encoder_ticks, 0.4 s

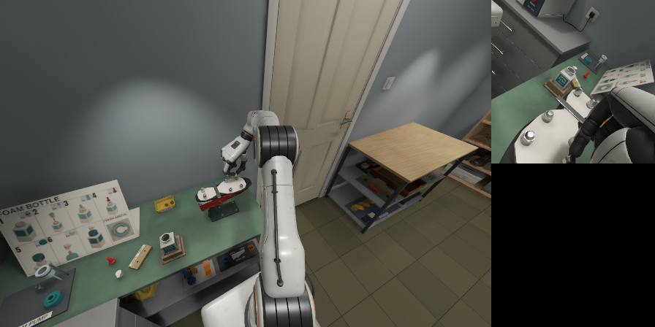R joints 25 40 73 -4 111 -165, 607 -135 218, -1 5 -100, -13 99 5, 1, tips 24 50 155, 26 80 157, 9 64 90, -15 61 80, -31 60 72. Torso joints 559. Base. Camera 17 116 835, 67 -36 -65, -47 -88 0
2336,2498,2883,2007,3315,167,1,24,50,155,26,80,157,9,64,90,-15,61,80,-31,60,72,559,0,0,2048

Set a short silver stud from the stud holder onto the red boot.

2343,2499,2890,2007,3311,160,0,25,57,152,27,73,153,9,63,90,-15,61,80,-31,59,72,559,0,0,2048
